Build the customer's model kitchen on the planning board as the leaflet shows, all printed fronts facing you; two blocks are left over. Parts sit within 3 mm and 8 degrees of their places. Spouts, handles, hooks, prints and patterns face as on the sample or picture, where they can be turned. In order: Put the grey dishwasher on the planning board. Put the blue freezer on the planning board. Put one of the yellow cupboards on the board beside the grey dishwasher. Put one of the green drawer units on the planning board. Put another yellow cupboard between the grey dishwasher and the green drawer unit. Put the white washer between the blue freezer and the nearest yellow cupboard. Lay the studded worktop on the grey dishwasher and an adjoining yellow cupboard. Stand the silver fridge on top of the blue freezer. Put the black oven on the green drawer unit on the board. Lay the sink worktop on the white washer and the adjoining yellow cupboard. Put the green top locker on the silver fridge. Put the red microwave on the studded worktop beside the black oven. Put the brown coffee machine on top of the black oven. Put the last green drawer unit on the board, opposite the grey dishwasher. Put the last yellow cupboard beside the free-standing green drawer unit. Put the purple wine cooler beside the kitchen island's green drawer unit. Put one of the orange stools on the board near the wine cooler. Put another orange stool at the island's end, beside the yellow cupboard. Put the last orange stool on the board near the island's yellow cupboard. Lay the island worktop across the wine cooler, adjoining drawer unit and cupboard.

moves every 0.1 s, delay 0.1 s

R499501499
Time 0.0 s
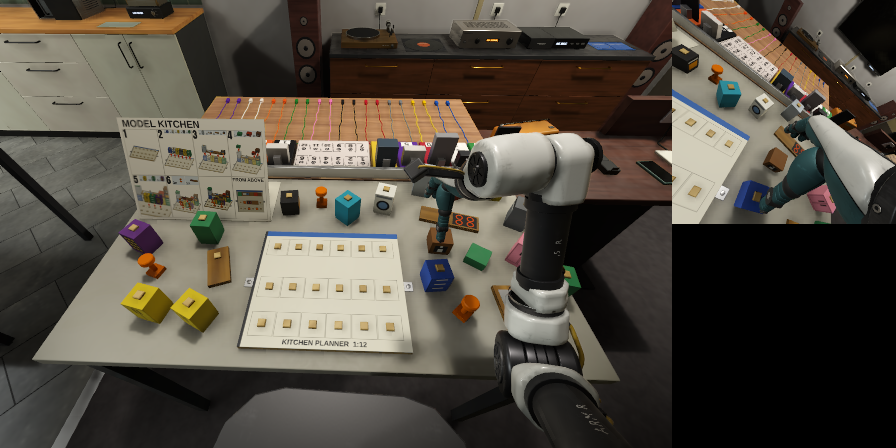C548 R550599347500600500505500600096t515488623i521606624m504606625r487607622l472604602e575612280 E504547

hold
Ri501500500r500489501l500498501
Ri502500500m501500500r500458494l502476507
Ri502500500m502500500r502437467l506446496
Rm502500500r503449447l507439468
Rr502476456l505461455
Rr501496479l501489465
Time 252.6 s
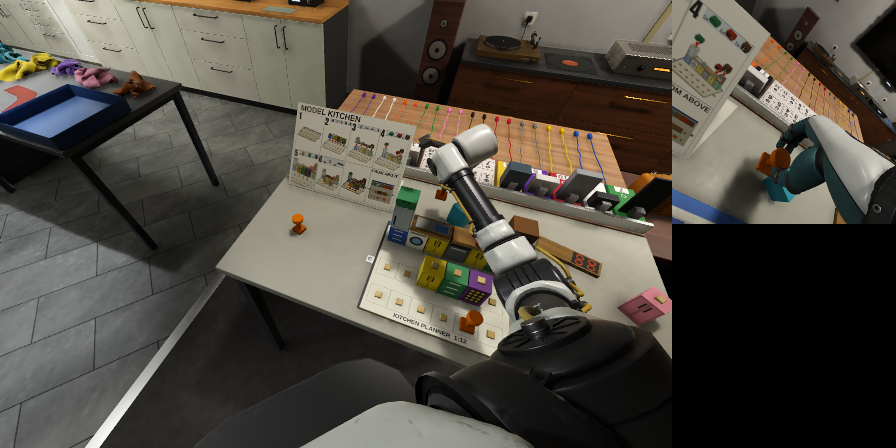C550 R577629401500600500536500593027t515526624i524568625m506569625r490542556l478542551e585604300 E476550

R472483457
R471493453
R471499451
R472501451
R473502452
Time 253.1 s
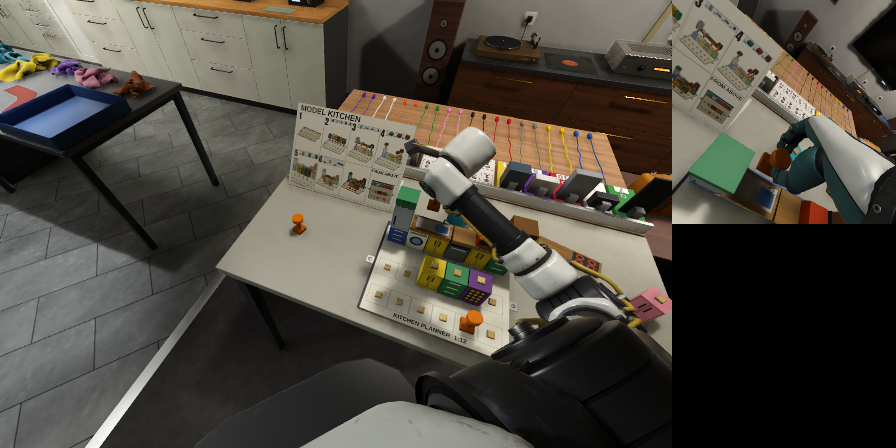C550 R563623378501600500536499593027t515526624i523568625m506569625r490543556l478542551e598600289 E476550

R473503452
R473508452
R476516455500501500500
R479528461
R483539471
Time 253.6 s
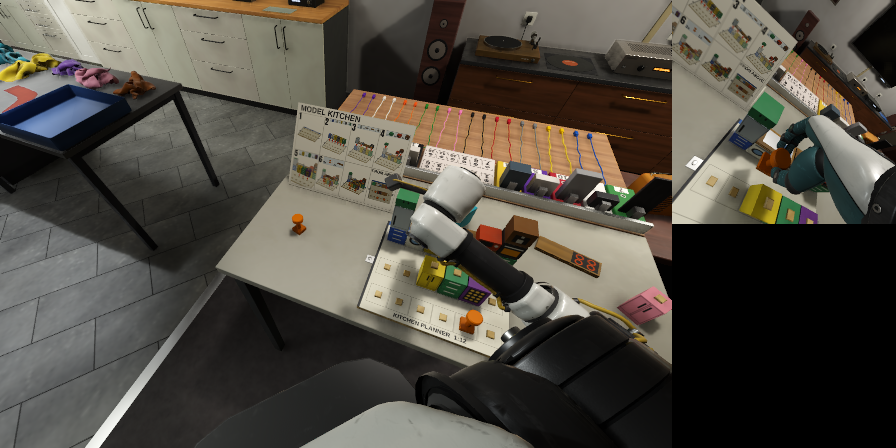C550 R553625356500600501536499593027t515526624i523568625m506569625r490543556l478542551e594609278 E476550

R489545483
R495546492499500500500
R498539498
R499527500
R499516501
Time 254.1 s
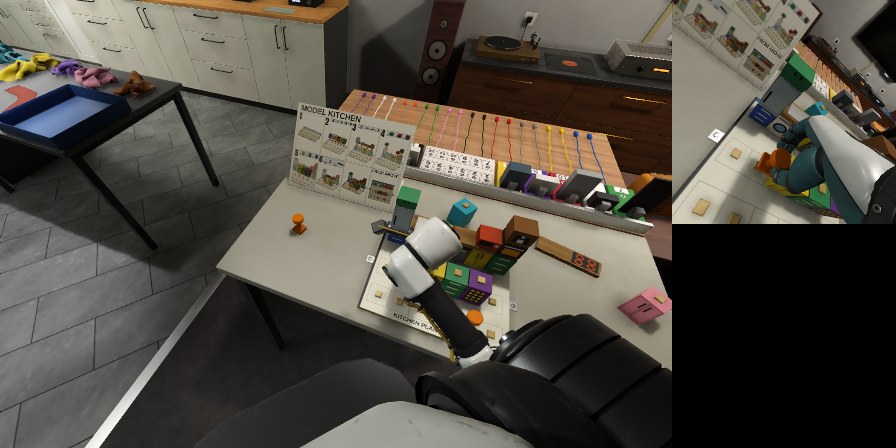C550 R549647348500600500537500593027t515526624i523568625m506569625r490543556l478542551e575625257 E476550

R499507500
hold
R498501500
hold
hold
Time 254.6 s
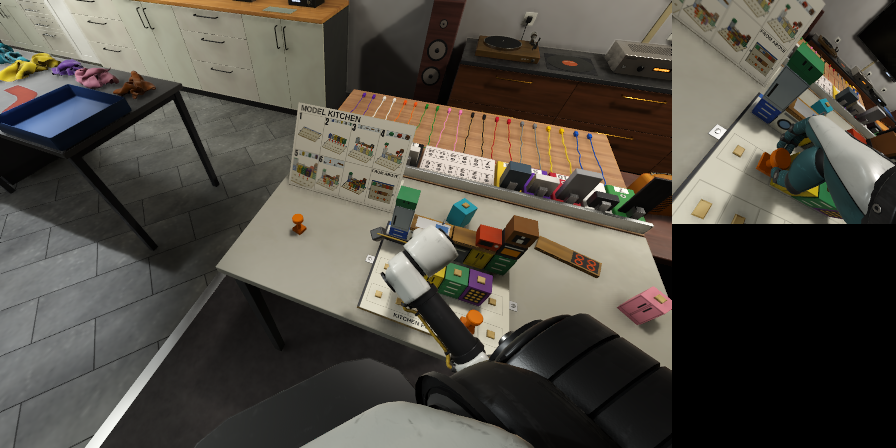C550 R549649348500600500537500593027t515526624i523568625m506569625r490543556l478542551e575625256 E476550

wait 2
R499501501t500515495
hold
R498501501
R498501501
hold
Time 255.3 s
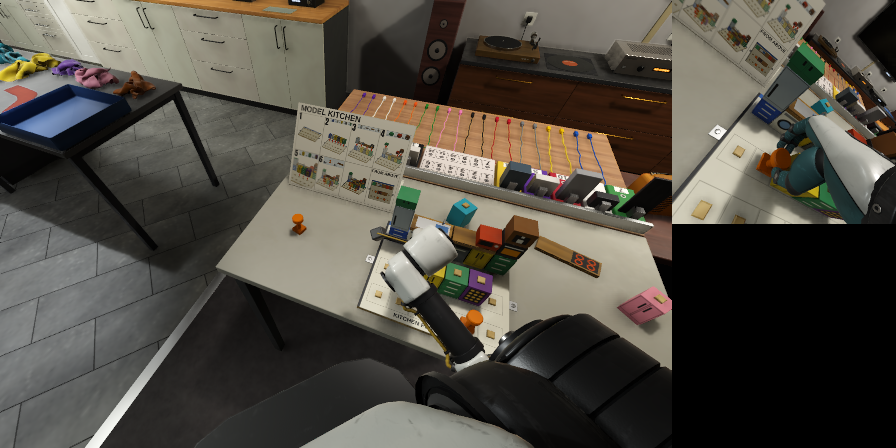C550 R549649348500600500537500593027t514527624i523568625m506569625r490543556l478542551e575625256 E476550

hold
R498503500501500499500
R497505500
R497506500501501499500
R498505500
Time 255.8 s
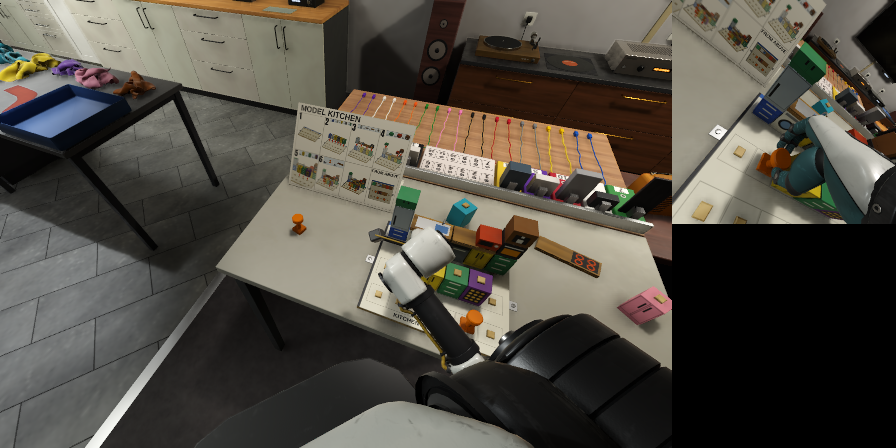C550 R548651348501600501537499593027t514527624i523568625m506569625r490543556l478542551e572627255 E476550

R499505500
R499507500
R499508500
R499507500
R499505500
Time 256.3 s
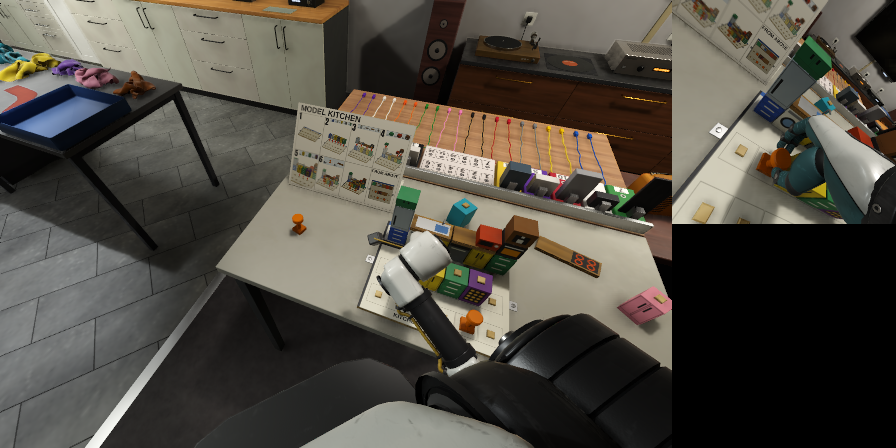C550 R549653348501600501538498593027t514527624i523568625m506569625r490543556l478542551e571627254 E476550

hold
hold
R499502501t501508498i500496499m500496499
Rt500499500i500499500m500499500
R499501500t500498500i500502500m500502500
R499500500t500497500i500505500m500505500
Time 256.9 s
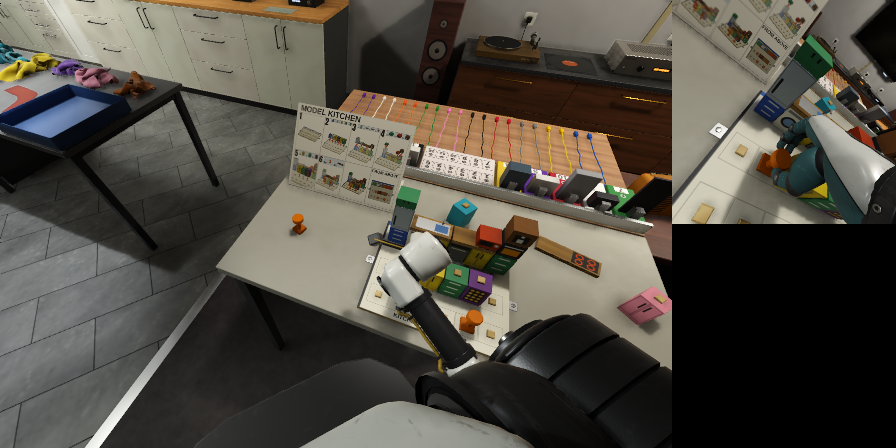C550 R549653348501600501538498593030t514524624i523569625m506570625r490543556l478542551e572627254 E476550

R499495500t500494500i500507500m500507500r500499502l500499501
R498489501500499500500t501494500i500506500r500497503l500500503
R493482503500497500500r500498506l500499503
R487479506500495500500t501497500i500502500m501502500r500499504l501498506
R477484512500490500500r500500503
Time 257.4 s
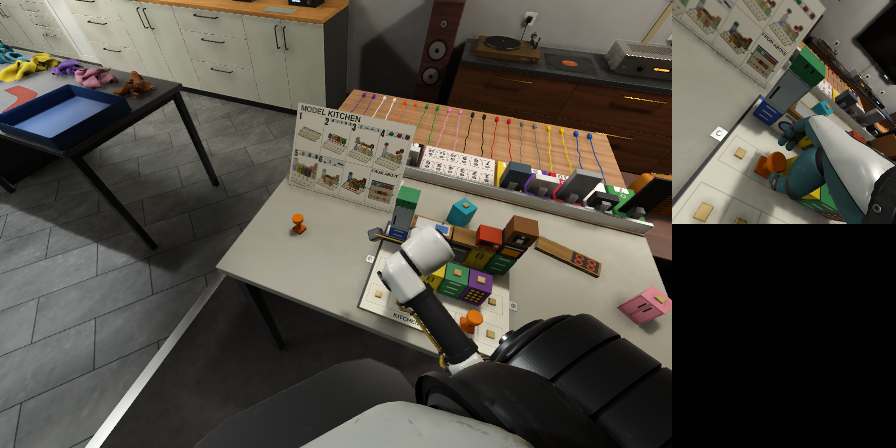C550 R547648349501600501535498594043t515518624i523576625m506576625r490540560l478541554e572627256 E476550

R468492517499486500500t500498501r500500502l500500503
R459498522499481500500r500500502l500500502
R453501525500478500500r500500502
R451502526500477500500r500500502
R451502525500477500500r500500502
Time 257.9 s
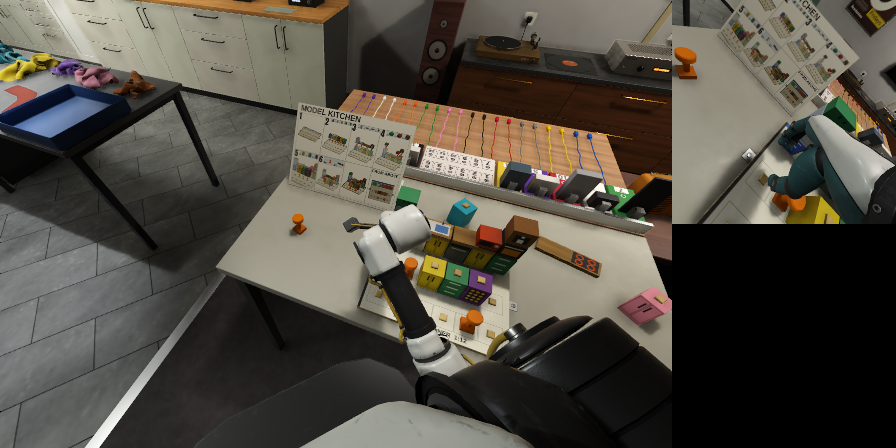C550 R529645358501600501506499600046t515516625i523577625m507578625r490540564l478540559e554631265 E476550

R451502525500477500500r500500502
R451503526500477500500
R451503526500477500500
R450502526500477501500
R451502525500478501500
